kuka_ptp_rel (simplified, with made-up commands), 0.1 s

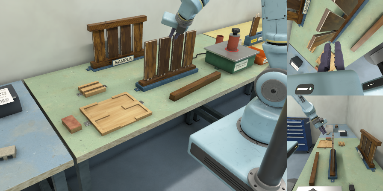R joints -12 12 -13 128 -21 11 -121, 521 -16 252, 52 -10 -85, -61 -73 -29, 10. Torso joints 537. Base. Camera -206 688 592, 67 -51 -53, -59 -81 2

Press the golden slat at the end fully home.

PTP_REL {A1 -0.64, A2 0.58, A3 -0.04, A4 -2.59, A5 0.24, A6 5.47, A7 0.69}
GRIP(5.0)
